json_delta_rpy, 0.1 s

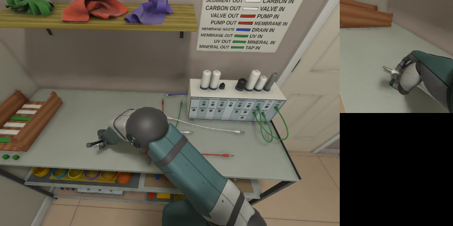R 431 569 824, -19 37 -91, 91 41 -3, 0, tips 18 36 105, 19 58 107, 6 45 63. Base. Head 2 48. Camera 19 176 1559, 67 2 -74, 4 -100 0

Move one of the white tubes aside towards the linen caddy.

{"arm": {"position": {"x": -5.7, "y": 23.1, "z": -0.2}, "rotation": {"roll": -0.1, "pitch": -0.3, "yaw": 1.0}}}
